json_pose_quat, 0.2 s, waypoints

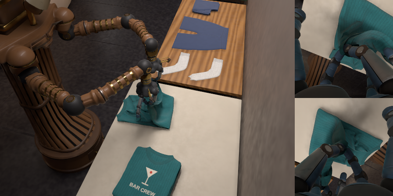R 795 -138 1003, 7 1 -100, -96 28 -6, 0, tips 0 -7 180, 115 0 177, 0 11 177, -115 0 177. L 776 73 1003, 7 1 -100, 96 -29 6, 0, tips 0 8 180, 115 0 177, 0 -10 177, -116 0 177. Base. Camera 1063 -1156 2131, -18 67 -72, 97 26 0
{"right": {"position": [0.795, -0.138, 1.003], "rotation": [0.031, -0.599, 0.800, -0.018], "gripper": 0.000, "thumb": [0.000, -0.007, 0.180], "index": [0.115, 0.000, 0.177], "middle": [0.000, 0.011, 0.177], "ring": [-0.115, 0.000, 0.177]}, "left": {"position": [0.776, 0.073, 1.003], "rotation": [0.019, 0.802, 0.596, 0.029], "gripper": 0.000, "thumb": [0.000, 0.008, 0.180], "index": [0.115, 0.000, 0.177], "middle": [0.000, -0.010, 0.177], "ring": [-0.116, 0.000, 0.177]}, "base": [0.000, 0.000, 0.000]}

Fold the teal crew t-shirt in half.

{"right": {"position": [0.775, -0.138, 0.993], "rotation": [0.031, -0.599, 0.800, -0.022], "gripper": 0.001, "thumb": [0.000, 0.022, 0.159], "middle": [0.000, -0.023, 0.151]}, "left": {"position": [0.756, 0.073, 0.993], "rotation": [0.019, 0.802, 0.596, 0.031], "thumb": [0.000, -0.021, 0.159], "middle": [0.000, 0.024, 0.151]}}
